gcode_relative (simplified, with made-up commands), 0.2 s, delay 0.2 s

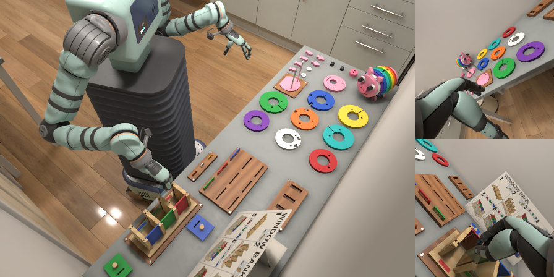R 266 -445 160, 3 -2 -100, 94 -34 3, 0, tips 13 32 104, 18 45 105, 4 44 105. L 341 216 139, 0 0 -100, -100 0 0, 81, tips 13 10 103, 18 -89 104, 3 -90 105. Base. Camera 535 -814 1023, -18 54 -82, 96 28 -3

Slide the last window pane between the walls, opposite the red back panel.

T1 G91 G1 X-0.1 Y-0.6 Z-2.3
